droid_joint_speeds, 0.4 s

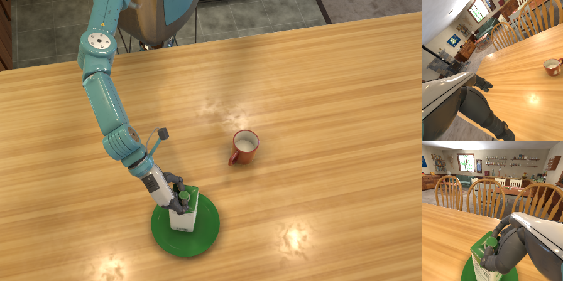R joints -61 116 54 34 136 -44 15, 599 -664 197, 45 41 -79, 68 -73 1, 12, tips 18 27 107, 19 65 108, 6 43 68. L joints 122 -10 -57 66 62 -115 66, 466 -77 397, 0 0 -100, -100 0 0, 96, tips 15 12 123, 21 -106 124, 4 -106 125. Torso joints 306. Camera 819 -988 1246, -21 42 -88, 84 53 5

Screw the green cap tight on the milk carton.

[-0.10, 0.01, 0.04, -0.03, 0.07, 0.04, -0.06, 1.00, 0.000, 0.000, 0.000, 0.000, 0.000, 0.000, 0.000, 0.000, -0.007, 0.00, -0.01, -0.01, -0.03, 0.00, 0.01, -0.01, 0.00, 0.000, 0.000, 0.000, 0.000, 0.000, 0.000, 0.000, 0.000, 0.000, -0.001]
